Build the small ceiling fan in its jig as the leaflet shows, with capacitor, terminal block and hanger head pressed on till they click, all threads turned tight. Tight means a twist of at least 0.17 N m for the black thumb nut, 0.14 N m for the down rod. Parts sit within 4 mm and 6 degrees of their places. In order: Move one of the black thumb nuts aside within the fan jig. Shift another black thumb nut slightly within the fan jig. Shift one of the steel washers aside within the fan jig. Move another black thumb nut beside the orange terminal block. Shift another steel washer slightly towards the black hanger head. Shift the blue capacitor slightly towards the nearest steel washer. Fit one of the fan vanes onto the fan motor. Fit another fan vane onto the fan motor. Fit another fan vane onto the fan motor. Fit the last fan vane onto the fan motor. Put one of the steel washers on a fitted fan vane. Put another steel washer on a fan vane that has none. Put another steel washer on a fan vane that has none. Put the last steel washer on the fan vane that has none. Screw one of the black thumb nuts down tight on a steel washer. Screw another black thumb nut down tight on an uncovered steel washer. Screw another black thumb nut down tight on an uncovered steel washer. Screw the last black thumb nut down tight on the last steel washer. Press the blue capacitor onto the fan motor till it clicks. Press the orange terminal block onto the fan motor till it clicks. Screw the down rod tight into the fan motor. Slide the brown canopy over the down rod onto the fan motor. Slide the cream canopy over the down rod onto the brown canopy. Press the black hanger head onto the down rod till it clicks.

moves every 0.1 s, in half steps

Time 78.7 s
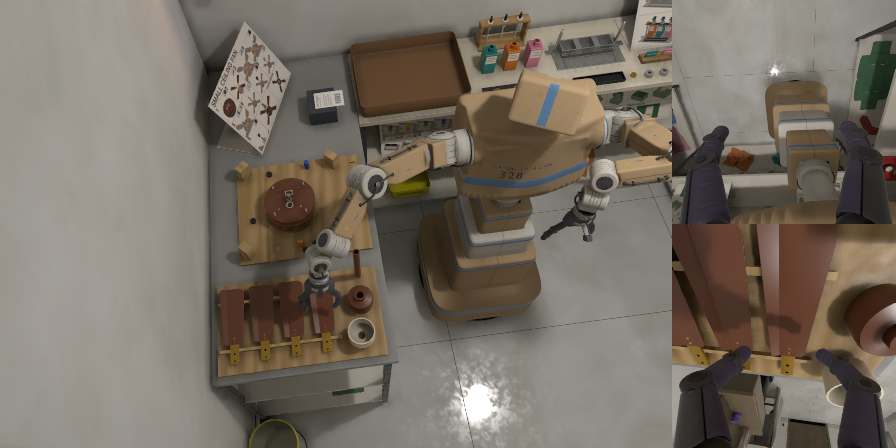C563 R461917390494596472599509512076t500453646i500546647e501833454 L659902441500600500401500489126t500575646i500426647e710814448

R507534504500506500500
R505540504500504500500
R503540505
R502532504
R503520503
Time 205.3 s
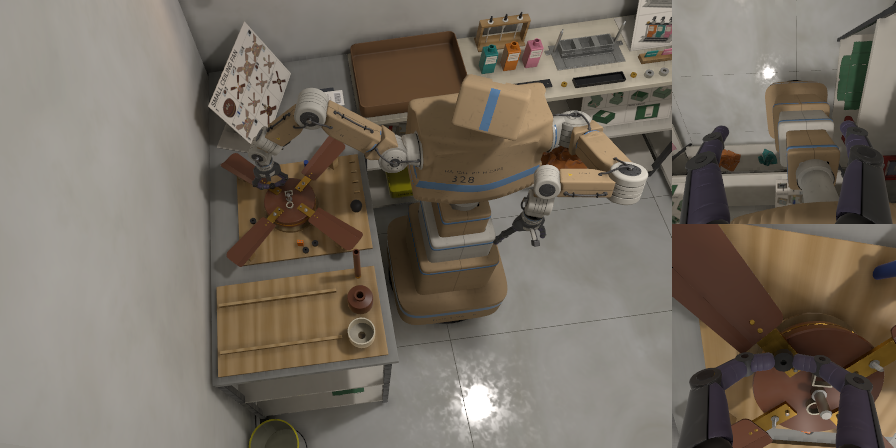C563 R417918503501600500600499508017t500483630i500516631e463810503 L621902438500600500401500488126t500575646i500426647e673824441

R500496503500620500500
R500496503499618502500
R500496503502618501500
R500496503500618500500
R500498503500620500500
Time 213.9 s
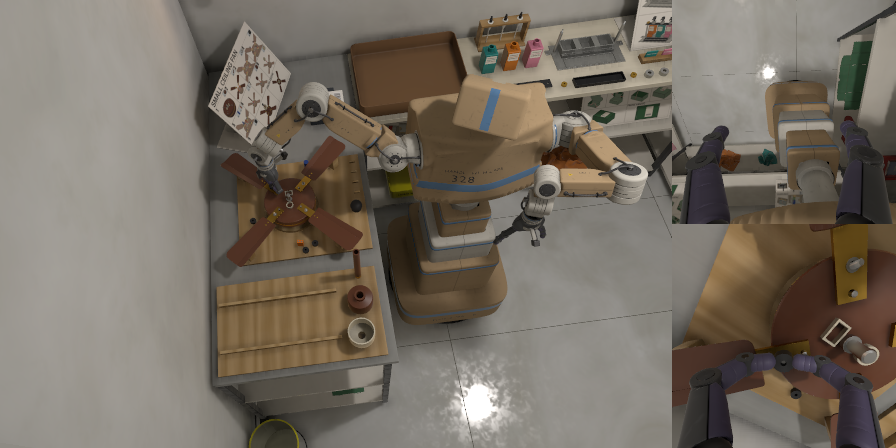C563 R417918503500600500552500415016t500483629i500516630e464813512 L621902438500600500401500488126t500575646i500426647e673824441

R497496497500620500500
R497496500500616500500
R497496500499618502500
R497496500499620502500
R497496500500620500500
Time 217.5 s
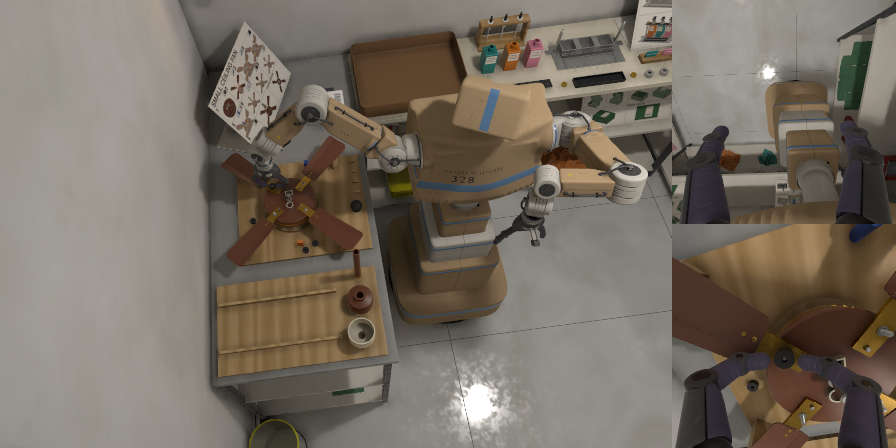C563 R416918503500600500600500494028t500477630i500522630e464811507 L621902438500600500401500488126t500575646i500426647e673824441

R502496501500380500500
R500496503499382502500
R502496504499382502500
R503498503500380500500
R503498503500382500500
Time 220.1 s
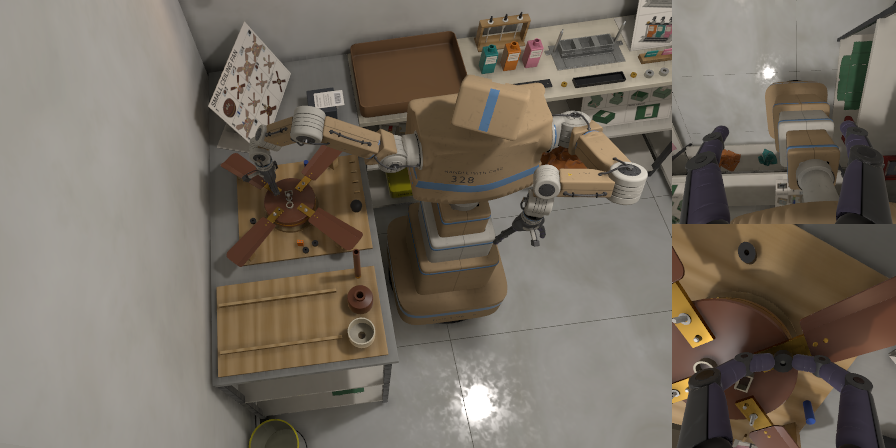C563 R416918503500600500463501593017t500482629i500516630e462811490 L621902438500600500401500488126t500575646i500426647e673824441

R504496501500618500500t500515492i500476484
R503494500500618500500
R503496500500618500500
R503496500500618500500t500514492
R503496500500620500500
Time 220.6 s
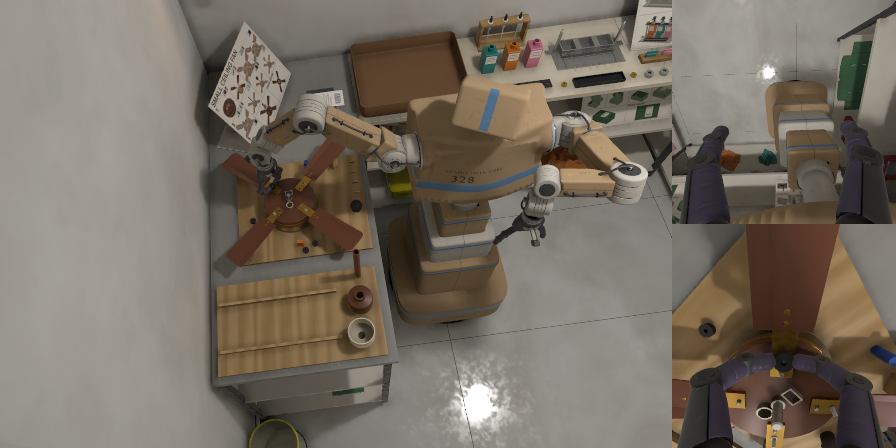C563 R416918503500600500566500575016t500483629i500516631e463810499 L621902438500600500401500488126t500575646i500426647e673824441

R503496500500618500500
R501496498500618500500
R501496498500618500500
R501496498500618500500
R501496498500618500500
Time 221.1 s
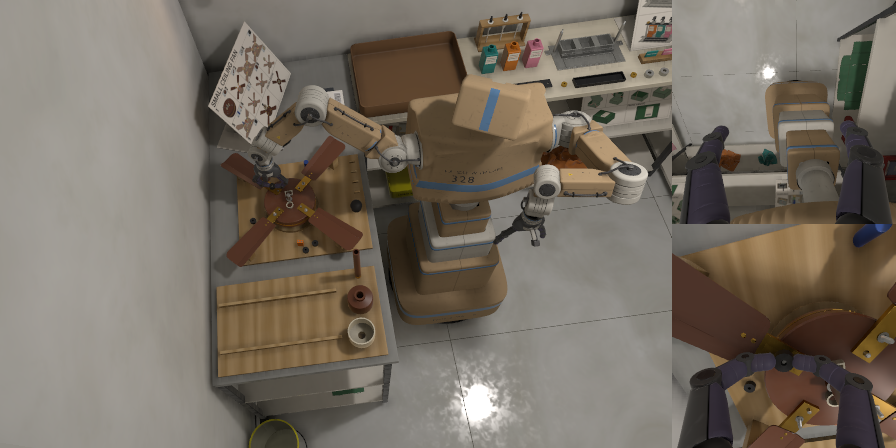C563 R416918503500600500597500476016t500483629i500516631e464811507 L621902438500600500401500488126t500575646i500426647e673824441

R500496497500618500500
R498496499500620500500
R498496499500618500500
R498496499500620500500
R497496500499618502500
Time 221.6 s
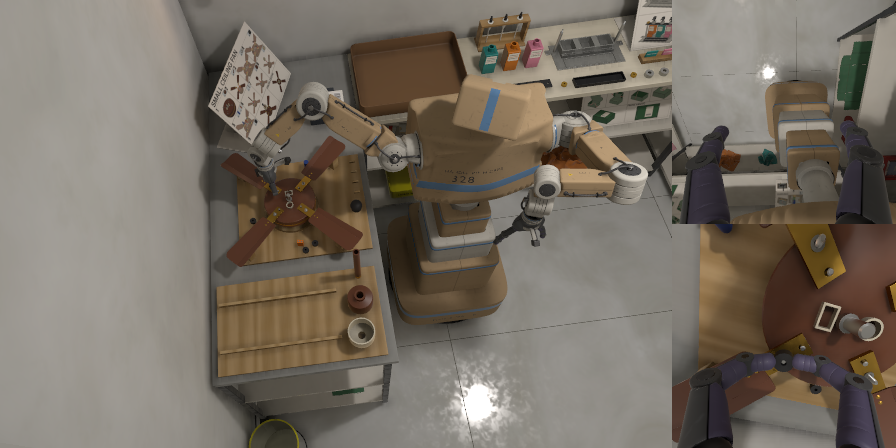C563 R417918503501600500523500403016t500483629i500516631e464816515 L621902438500600500401500488126t500575646i500426647e673824441

R497496500499620502500
R499496502500620500500
R499496502500618500500
R499496502500618500500
R499494502500618500500
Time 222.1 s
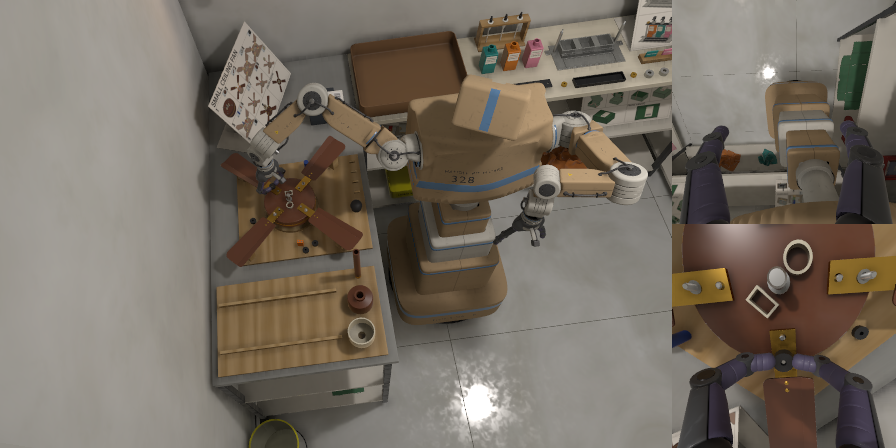C563 R417918503500600500423500436016t500483629i500516631e463822521 L621902438500600500401500488126t500575646i500426647e673824441

R500494503500618500500
R500496503500618500500
R502496504500614500500
R502496504500586500500
R503494503500552500500
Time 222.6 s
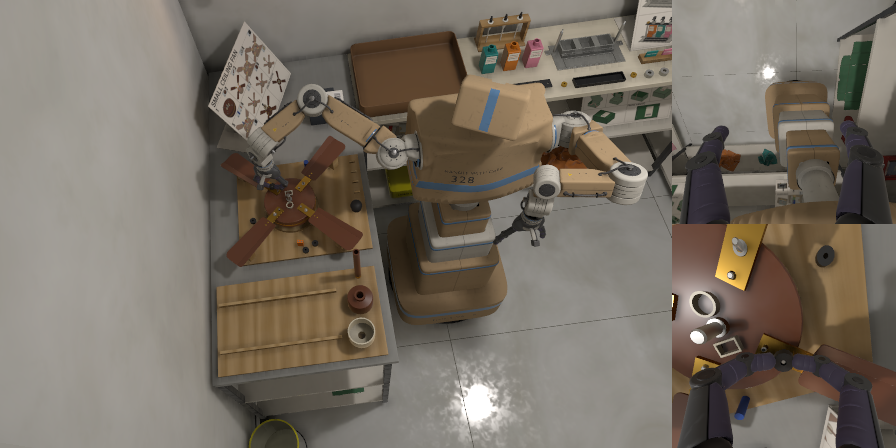C563 R416918503500600500405500531016t500483629i500516631e462829526 L621902438500600500401500488126t500575646i500426647e673824441

R503494503500524500500
R503496503500508500500
Rt500511494i500480487
hold
Rt500509495i500483490
R503494503t500503498i500494497
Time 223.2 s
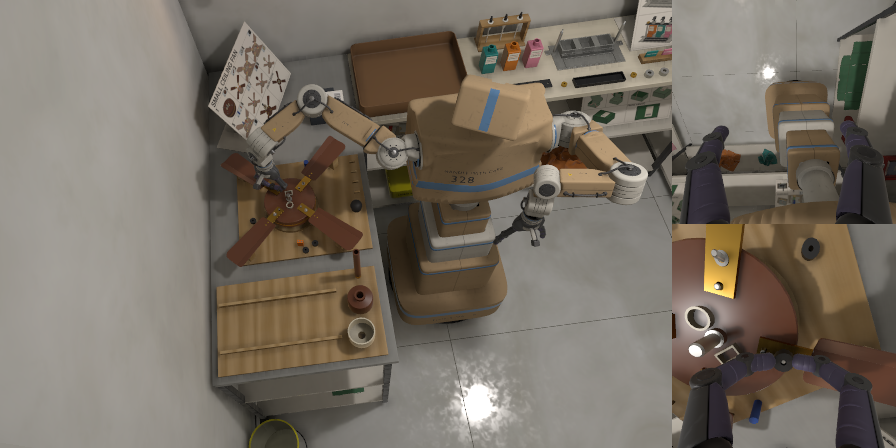C563 R416918503500600500409500541016t500483630i500516631e462829526 L621902438500600500401500488126t500575646i500426647e674824441

R503494503500496500500t500499500i500501500e500492494
R503492503500488500500t500497500i500503500
R503490503499474502500t500495500i500505500
R502492501499450502500t500495500i500506499
R502496501500428500500t500497500i500504499
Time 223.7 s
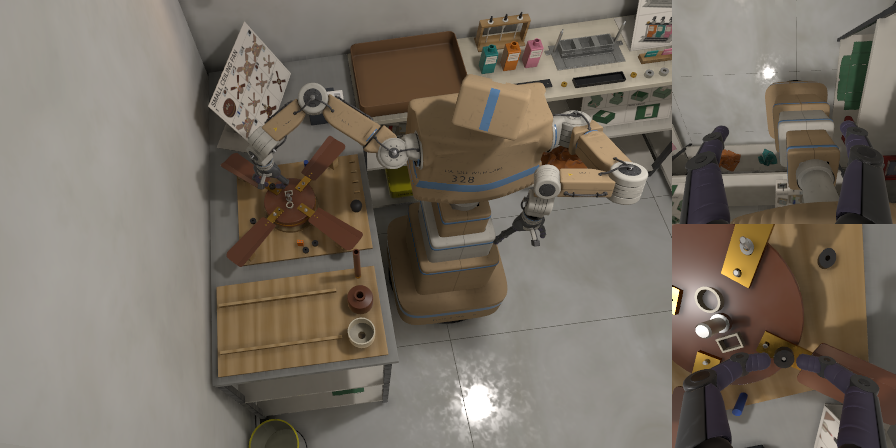C563 R416917503500600500401500514028t500477630i500522631e463826525 L621902438500600500401500488126t500575646i500426647e673824441

R502498501500406500500
R500498503500392500500i500500499
R502496504500382500500t500501500i500499500
R503496503498382499500
R503496503498380499500
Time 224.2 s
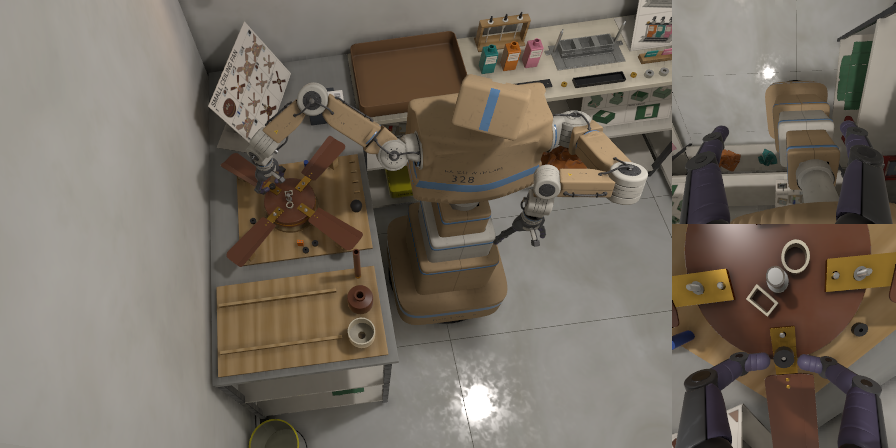C563 R416917503501600500437500422028t500478630i500522630e463821521 L621902438500600500401500488126t500575646i500426647e673824441

R502498501499384502500
R502498501499382502500
R502496501500384500500
R502496501500382500500
R502498501499380502500
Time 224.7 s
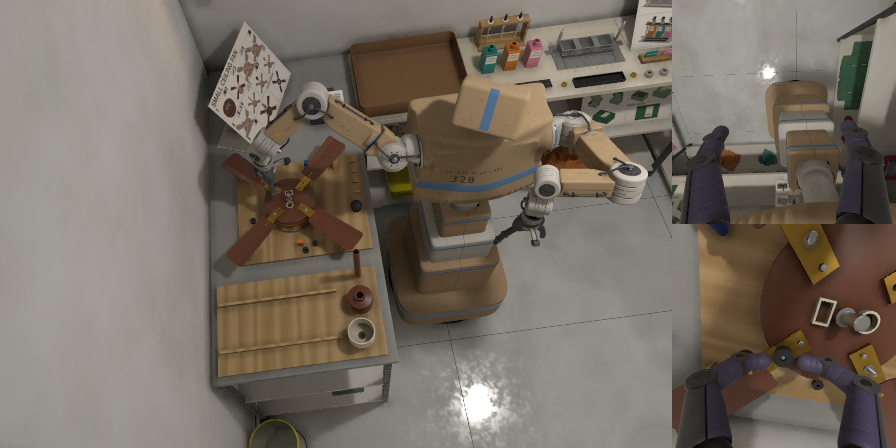C563 R416917503500600500540500408027t500478630i500522631e464815514 L621902438500600500401500488126t500575646i500426647e673824441

R502498504499380502500
R502498504500382500500
R503498503500388500500
R502500501499398502500
R502502501499422502500e497496473
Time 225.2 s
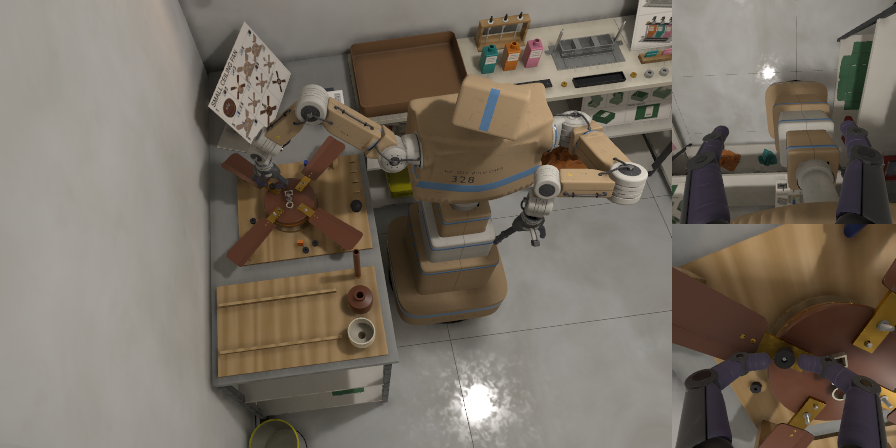C563 R416918503500600500599500485027t500478630i500522631e464811508 L621902438500600500401500488126t500575646i500426647e673824441

R503502503500448500500
R503500503500474500500
hold
hold
hold
R502496501500504500500t500504500i500495500
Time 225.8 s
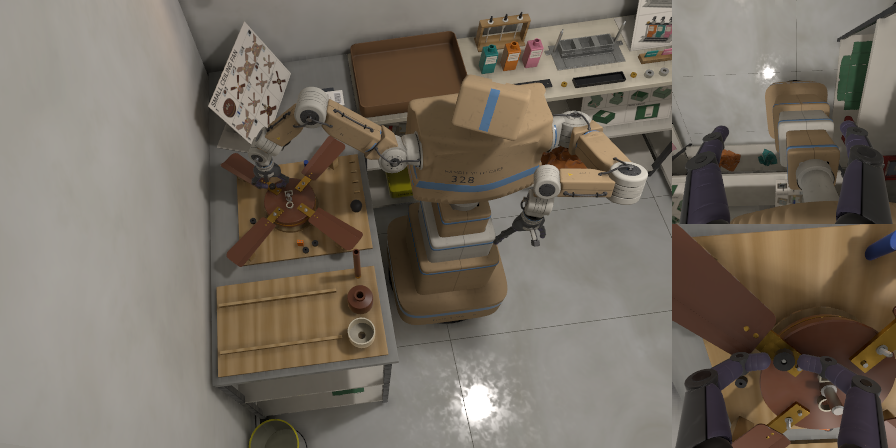C563 R416919503500600500600500502027t500478630i500522631e464811505 L621902438500600500401500488126t500575646i500426647e673824441

R502496501500508500500
R502498501499516502500t500504500i500495500
R500498503499528502500t500503500i500499500
R500496503500550500500t500501499i500495498
R502496501500572500500t500506496i500486492
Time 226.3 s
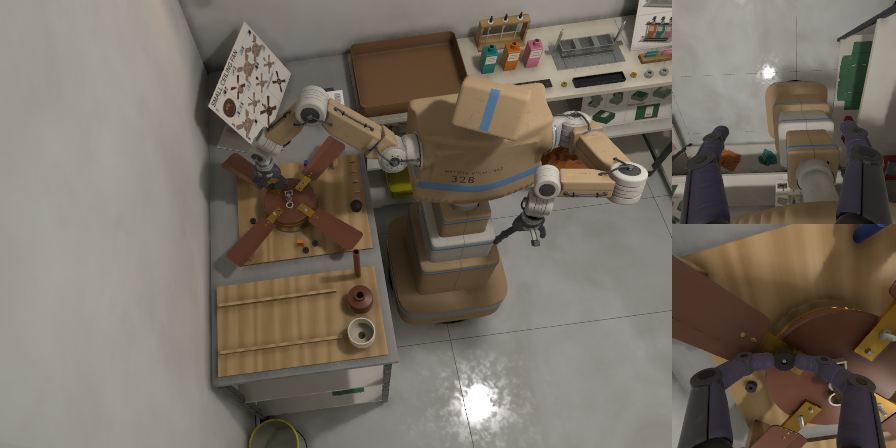C563 R416918503500600500598500479019t500482630i500518631e464812507 L621902438500600500401500488126t500575646i500426647e673824441

R502498501500594500500t500511492i500478486
R500496503500608500500t500512493i500478486
R500496503500618500500t500514493i500477486
R500496503500616500500
R502496501500596500500t500514492
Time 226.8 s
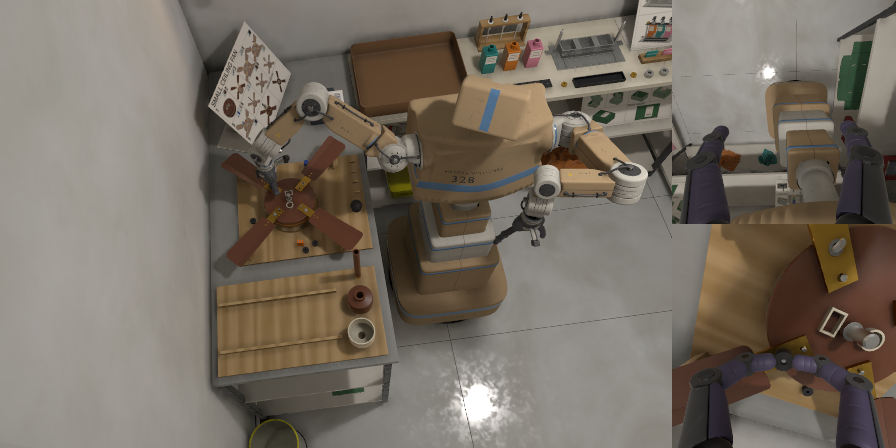C563 R416919503500600500537500407016t500483629i500516630e464815514 L621902438500600500401500488126t500575646i500426647e673824441

R502496501500574500500
R502496501498562499500
R502496501498558499500
R502496501500558500500
R502496501500558500500
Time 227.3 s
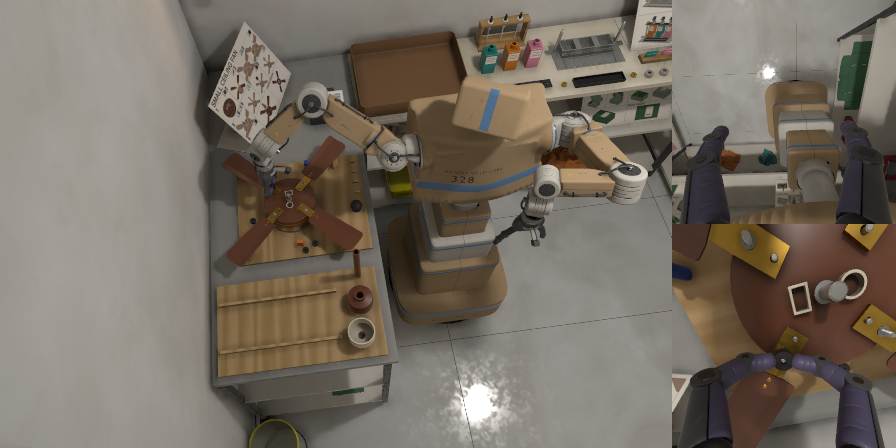C563 R416919503500600500477500403015t500483629i500515630e463818518 L621902438500600500401500488126t500575646i500426647e673824441

R502496501500558500500
R502496501500560500500
R502496501500560500500
R502496501500560500500
R502496501500560500500
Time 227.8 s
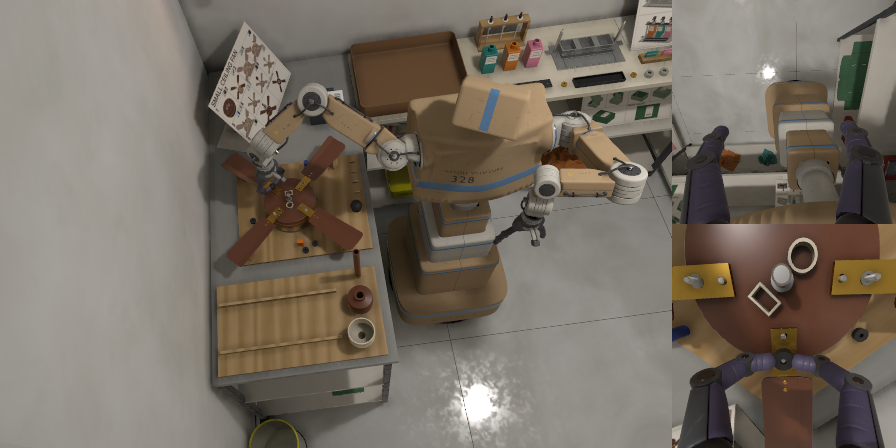C563 R416919503500600500430500429016t500483629i500515630e463821521 L621902438500600500401500488126t500575646i500426647e673824441

R502496501500558500500
R502496501500542500500
R502496501500528500500
R502496501500522500500
R502496501499522502500
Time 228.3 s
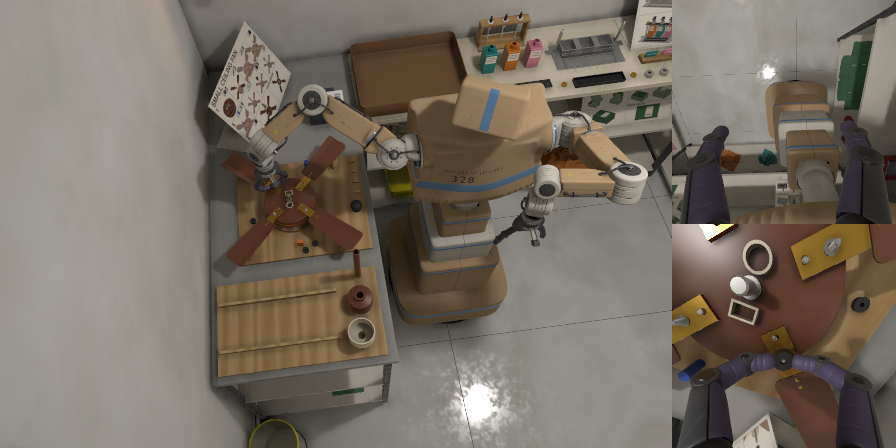C563 R416918503500600500409500458016t500483629i500515630e463823522 L621902438500600500401500488126t500575646i500426647e673824441

R502496501500492500500
hold
hold
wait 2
Rt500507496i500487493
R502494501t500499500i500499500
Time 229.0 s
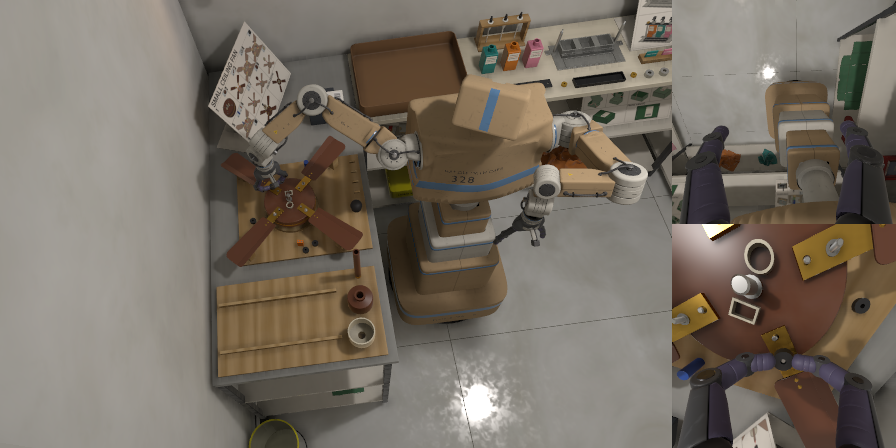C563 R416918503500600500411500455016t500483629i500515630e463823522 L621902438500600500401500488126t500575646i500426647e673824441

Rt500498500i500502500
R503490503t500496500i500504500
R503476503t500492499i500509499
R503466503500494500500t500493500
R503474503500466500500t500496500
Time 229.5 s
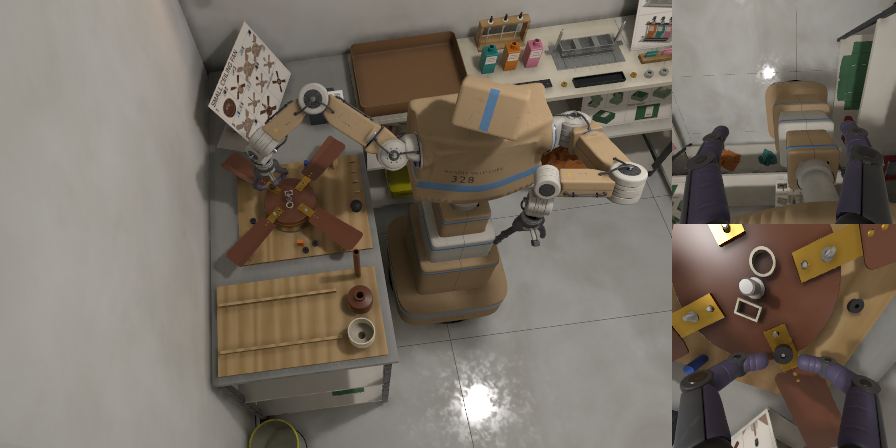C563 R416914503500600500412500453032t500475629i500523630e464821522 L621902438500600500401500488126t500575646i500426647e673824441

R502490504500434500500i500502500
R499496502500410500500t500501500
R498498499500396500500
R498498496499394502500
R498496496499394502500
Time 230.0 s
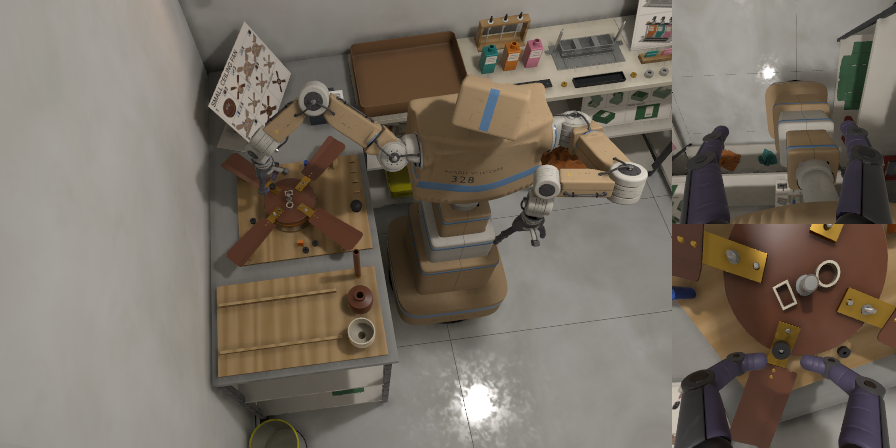C563 R416914502500600500474500404034t500475630i500525630e465816517 L621902438500600500401500488126t500575646i500426647e673824441

R497496495500394500500
R492498491500392500500
R489498488500394500500
R488498484499392502500
R487500481499394502500
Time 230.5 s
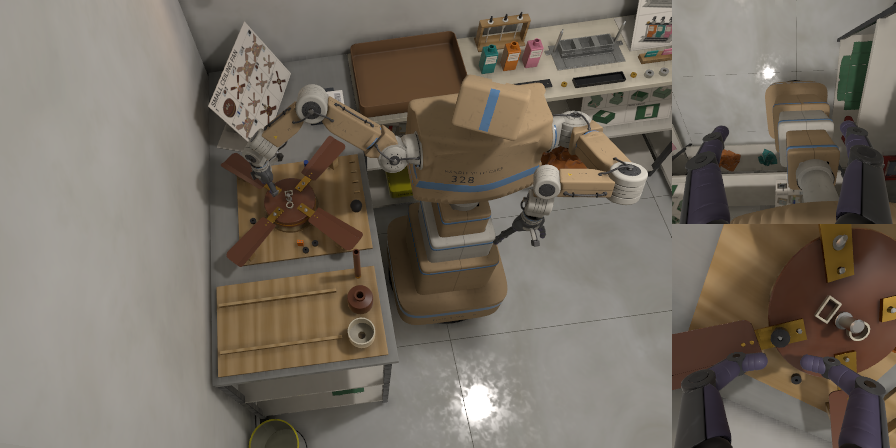C563 R413914499500600500566500425034t500475630i500525630e463813509 L621902438500600500401500488126t500575646i500426647e673824441

R484500478500392500500
R481500476500394500500
R477502472499392502500
R475504468499394502500
R473508464499394502500
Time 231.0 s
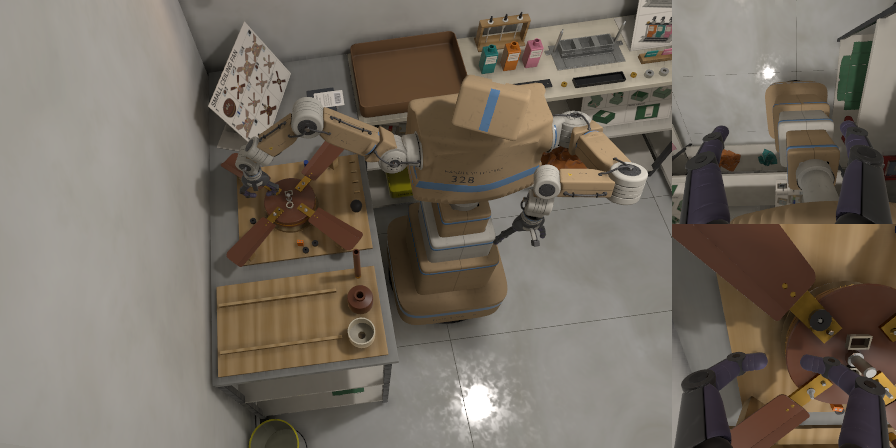C563 R407915491500600500599500516034t500475630i500525630e460814497 L621902438500600500401500488126t500575646i500426647e673824441

R470512458499394502500
R467518455499396502500
R467530458499408502500
R471538464499424502500
R481538476499452502500
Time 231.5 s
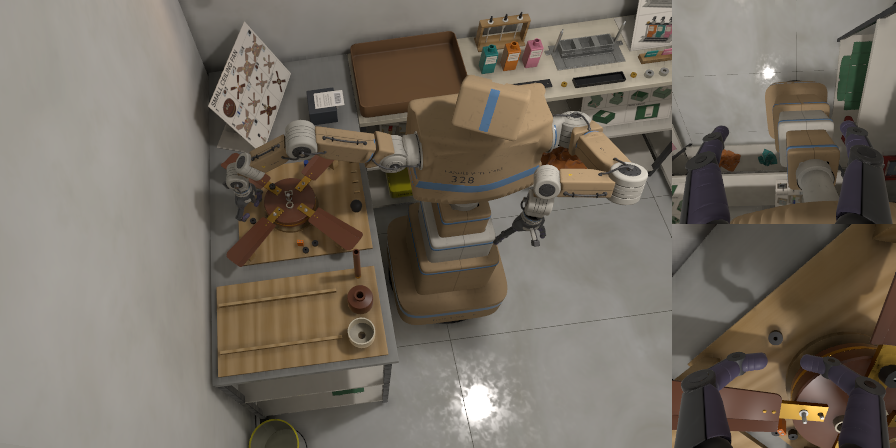C563 R398922480501600500549500587034t500475630i500525630e454825485 L621902438500600500401500488126t500575646i500426647e673824441

R494530489499476502500
R500516497
hold
hold
hold
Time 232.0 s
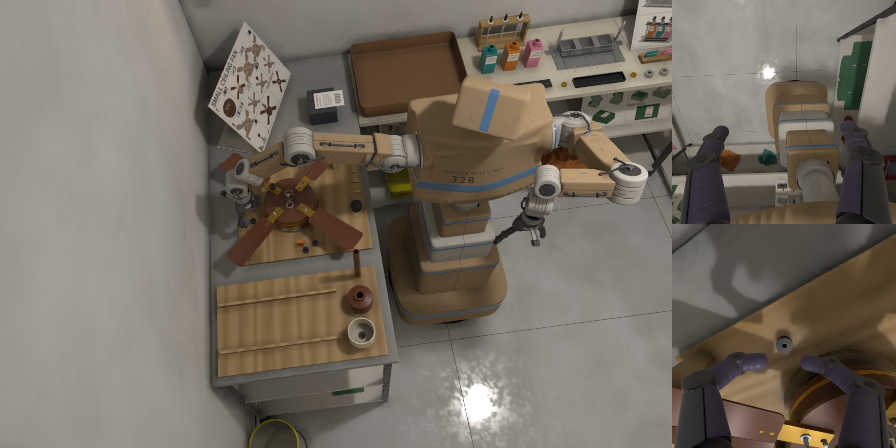C563 R397927478500600500540500592034t500475630i500525630e453829484 L621902438500600500401500488126t500575646i500426647e674824441

R502506504
R502516504
R500524503
R500526503
R503526503
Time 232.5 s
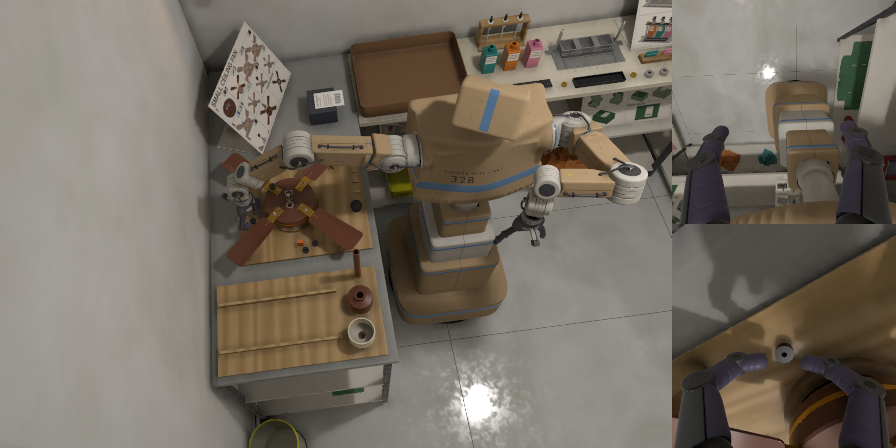C563 R397933478500600499540500592034t500475630i500525630e452833484 L621902438500600500401500488126t500575646i500426647e673824441

R503522503
R503514503
R503510503
hold
hold
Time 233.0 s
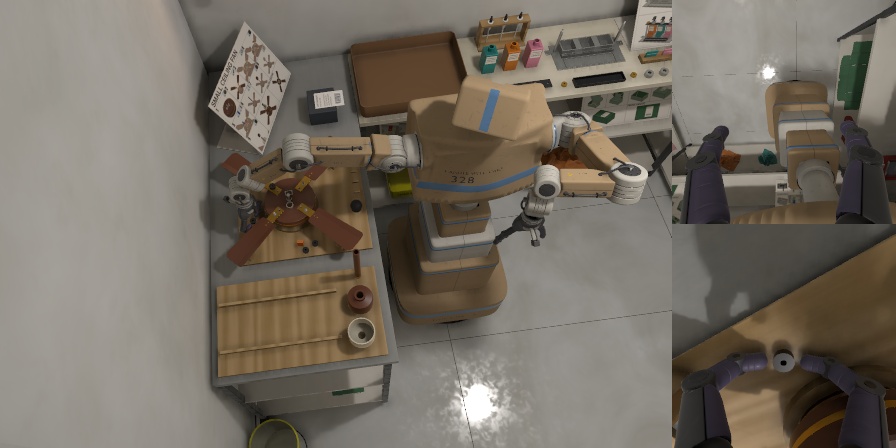C563 R397937478500600500540500592034t500475630i500525630e451836484 L621902438500600500401500488126t500575646i500426647e674824441

R500496503
hold
hold
Rt500505500i500495500
R502496501502500501500
Ri500495500
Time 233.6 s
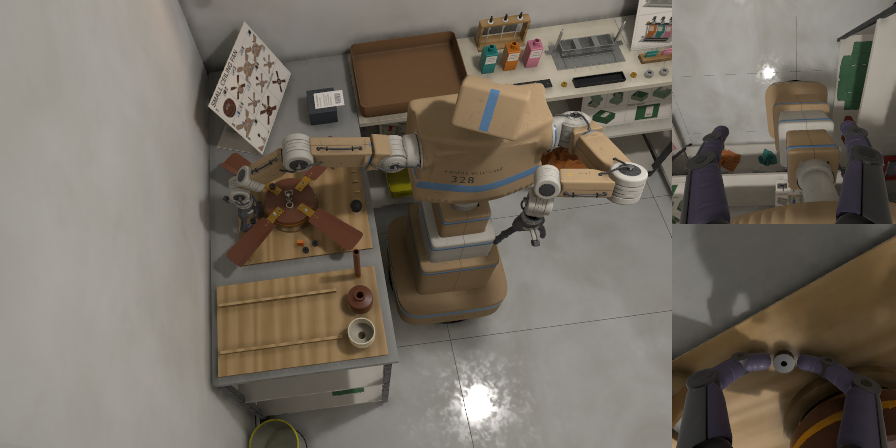C563 R397937478500600500540500592025t500479630i500521630e451836484 L621902438500600500401500488126t500575646i500426647e673824441

Rt500502500i500495500
Rt500502500i500495500
Rt500502500i500495500
Rt500503500i500495500
Rt500499500i500499499
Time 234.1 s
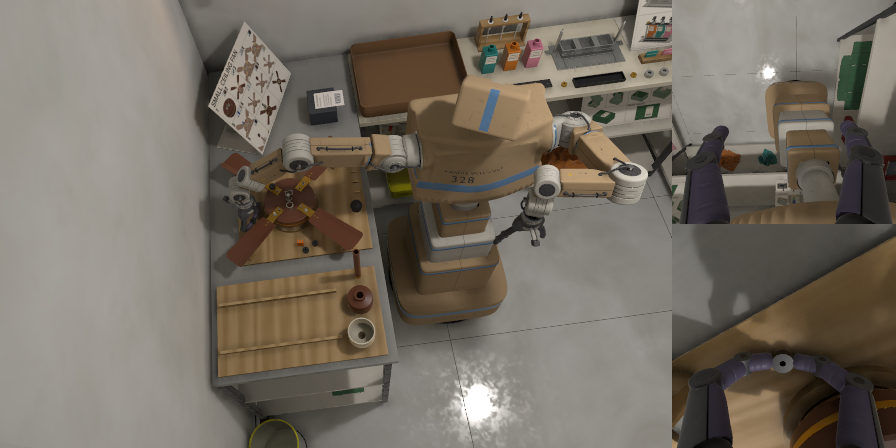C563 R397937478500600500540500592018t500481630i500516631e451836483 L621902438500600500401500488126t500575646i500426647e673824441

Rt500501499i500496498
Rt500504498i500493496
hold
R503496503t500506498i500492497
hold
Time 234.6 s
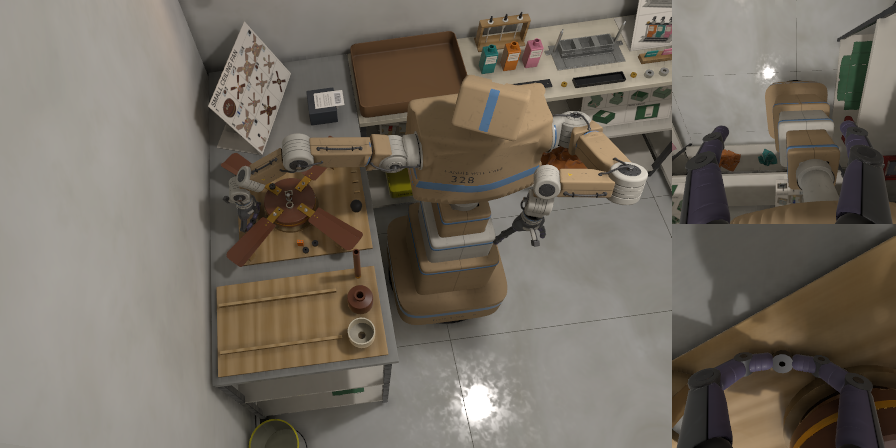C563 R397937478500600500540500592017t500482630i500515630e451836483 L621902438500600500401500488126t500575646i500426647e673824441

hold
hold
Ri500492496
hold
hold
R503472503
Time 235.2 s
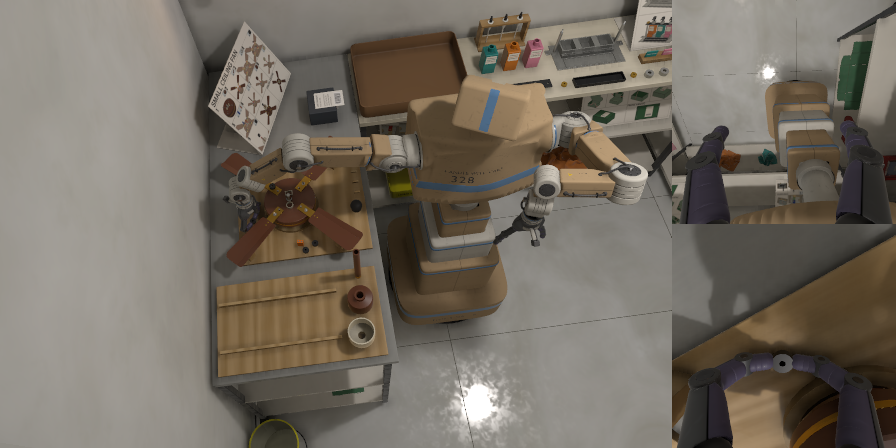C563 R397937478500600500540500592017t500482630i500515630e451836483 L621902438500600500401500488126t500575646i500426647e673824441

R503440503
R503406503
R504388501500494500500
R518406500498468499500
R534432501500438497500
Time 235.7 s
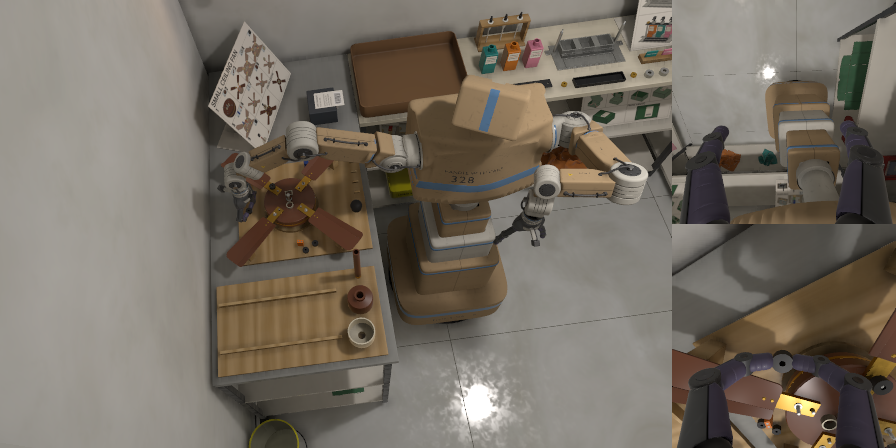C563 R398915478499600500531500595017t500482630i500515630e457820484 L621902438500600500401500488126t500575646i500426647e673824441

R547458498501410498500
R554474496500392500500
R558486498498384499500
R559494499500384497500
R555506498501392498500
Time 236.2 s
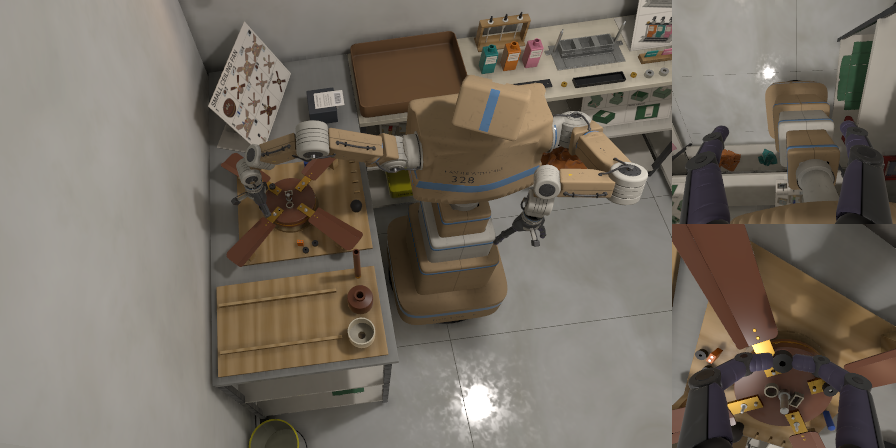C563 R412909477499600500440500580017t500482630i500515630e465809474 L621902438500600500401500488126t500575646i500426647e673824441

R551512497500402500500
R533514499498436499500
R517512502500470497500
R507510504500490497500
R503508503
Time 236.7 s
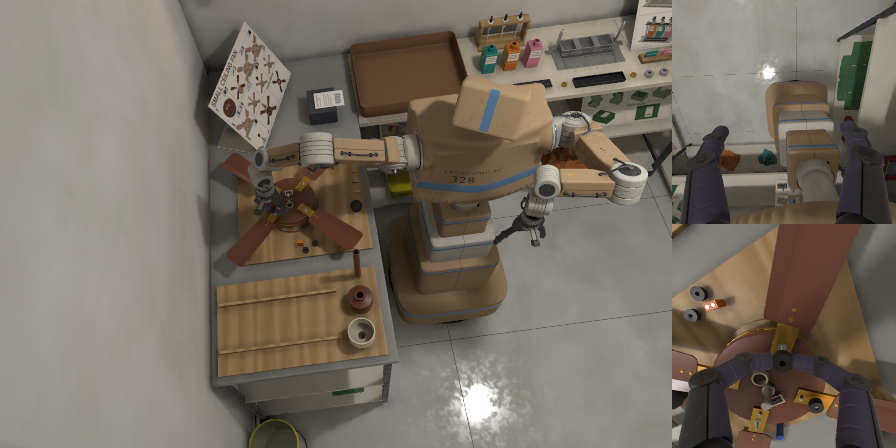C563 R419913476500600500408500540017t500482630i500515630e467810467 L621902438500600500401500488126t500575646i500426647e673824441

hold
hold
R503498503
hold
hold
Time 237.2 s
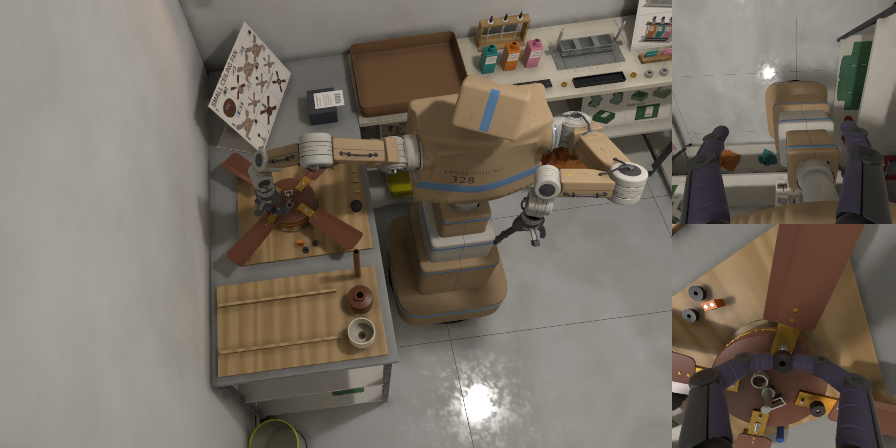C563 R419914476500600500408500540017t500482630i500515630e467811467 L621902438500600500401500488126t500575646i500426647e673824441

R500500503
R500506503
R502508501
R502508501
R503508503
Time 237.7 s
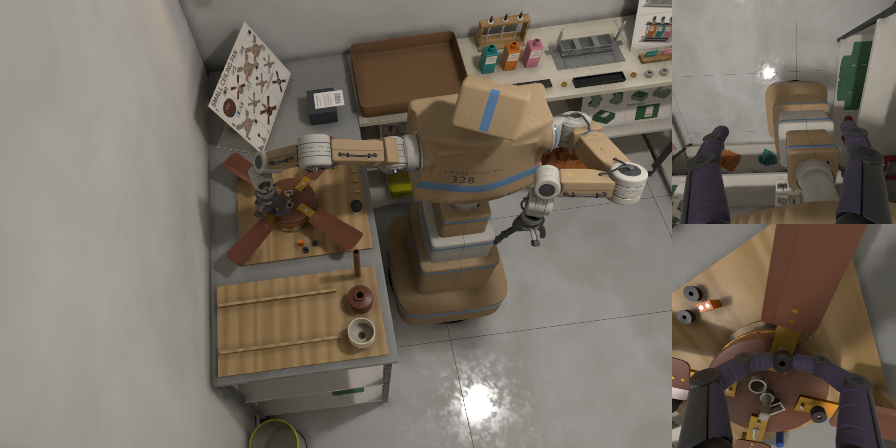C563 R419917476500600500408500540017t500482630i500515630e466812467 L621902438500600500401500488126t500575646i500426647e673824441

R503508503
R503506503
hold
R503496503
hold
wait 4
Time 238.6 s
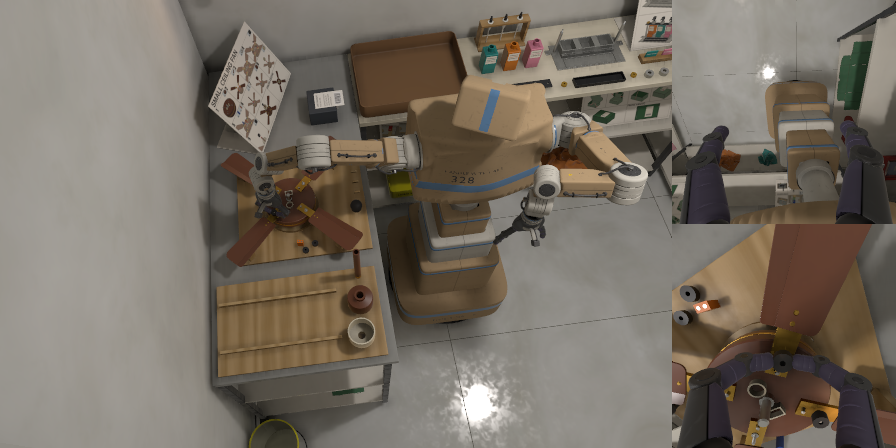C563 R419918476500600500408500540016t500482630i500515630e465813467 L621902438500600500401500488126t500575646i500426647e673824441

R502496504499516502500t500506497i500491496
R502496504499536502500t500507496i500489495
R502496504500556500500i500488494
R502496504500572500500t500508496
R502496504500594500500
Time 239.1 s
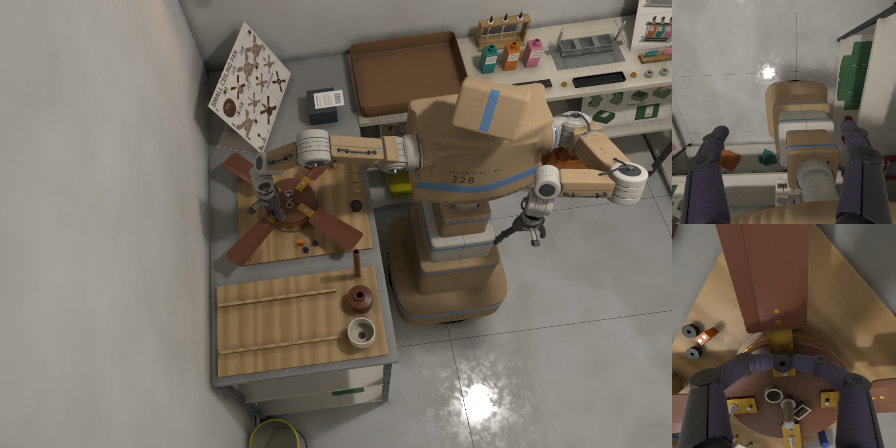C563 R419918476500600500437500578016t500482629i500514630e465811470 L621902438500600500401500488126t500575646i500426647e673824441

R502496504500610500500
R505496504500616500500
R505496504500620500500
R503496503500620500500
R503496503500620500500
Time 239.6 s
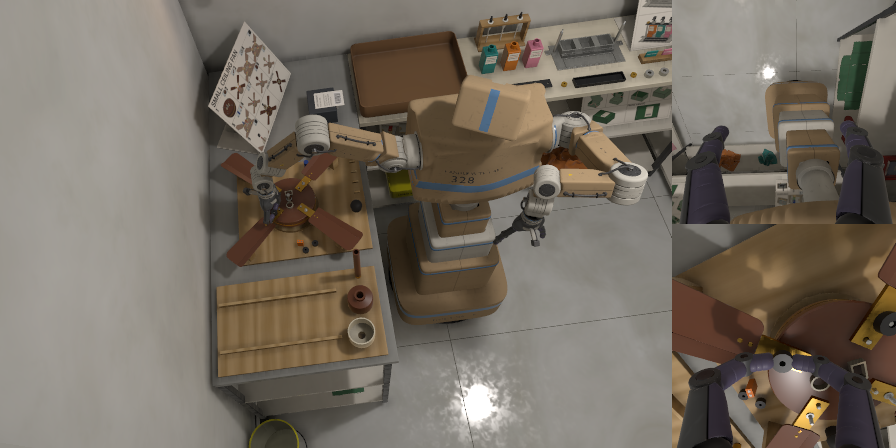C563 R420918476500600500540500592016t500482630i500514630e465809479 L621902438500600500401500489126t500575646i500426647e673824441

R504496501502618501500
R504496501502618501500
R504496501500618500500
R504496501499620502500e495504524
R503496500500618500500
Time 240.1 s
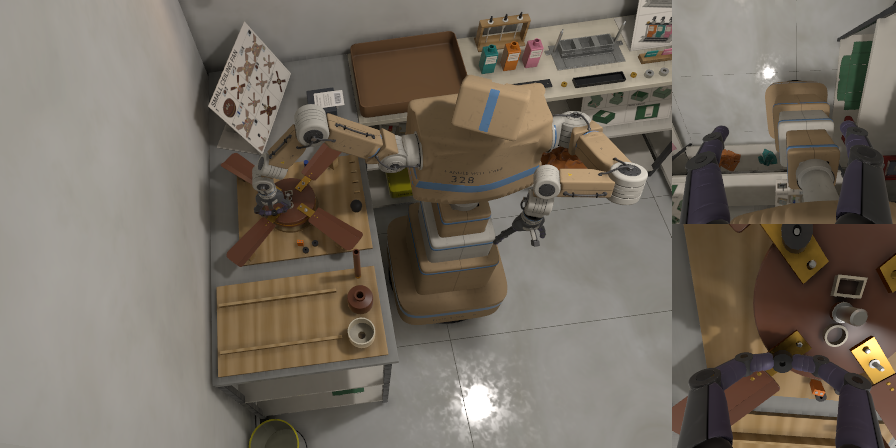C563 R420918476499600500600501506016t500482630i500514630e464808487 L621902438500600500401500488126t500575646i500426647e673824441

R503496500500618500500
R502496501500616500500
R502496501500620500500
R502496501500618500500
R500496500499620502500
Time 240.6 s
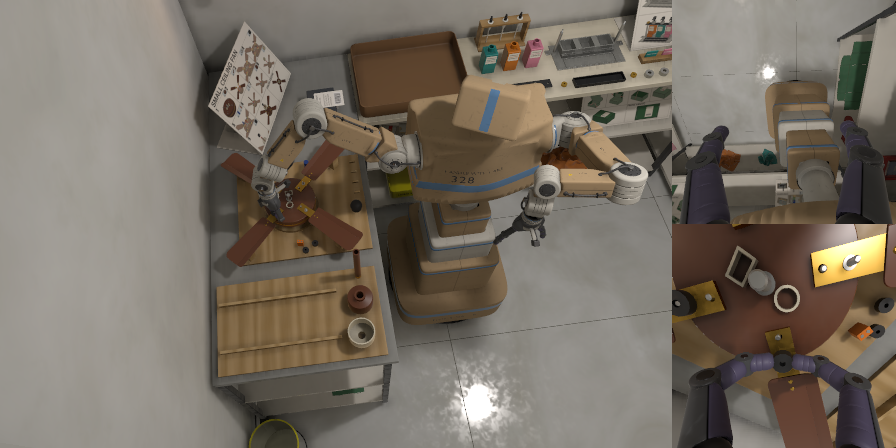C563 R420918476500600500551500414016t500482630i500515630e462811495 L621902438500600500401500488126t500575646i500426647e673824441

R500496500499618502500
R502496501500618500500e490516518
R502496501498620499500
R500496503498620499500
R500496503500618500500
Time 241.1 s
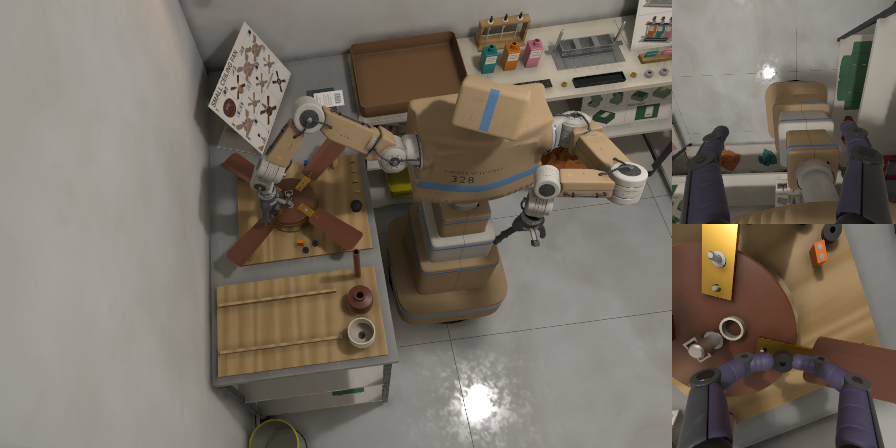C563 R420918475500600500447500415016t500482630i500515630e460815502 L621902438500600500401500488126t500575646i500426647e673824441

R500496503500618500500
R500496503500620500500
R500496503500616500500e492520512
R502496504500598500500
R502496504500572500500
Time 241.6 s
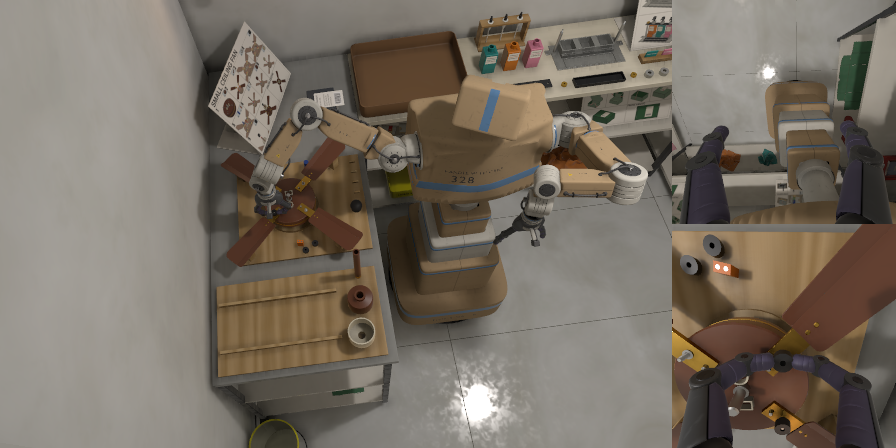C563 R419918476500600500400500498016t500482630i500515630e458820507 L621902438500600500401500488126t500575646i500426647e673824441

R502496504500540500500
R503496503500514500500
hold
hold
Rt500506497i500490496
R503496503500496500500t500502499i500496499
